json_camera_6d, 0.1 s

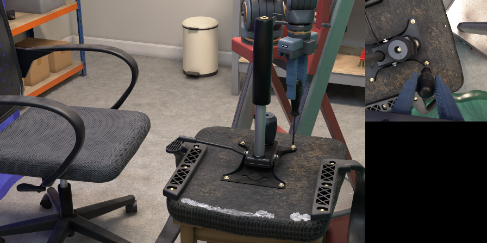R 319 -81 1717, 2 92 40, 69 -30 66, 33. Camera 1443, -2 -91 -41
{"arm": {"position": [0.319, -0.081, 1.717], "rotation": [-0.724, -0.261, 0.638, 0.689, -0.301, 0.659], "gripper": 0.033}}

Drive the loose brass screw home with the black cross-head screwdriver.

{"arm": {"position": [0.320, -0.082, 1.717], "rotation": [-0.965, -0.088, 0.246, 0.260, -0.388, 0.884], "gripper": 0.023}}
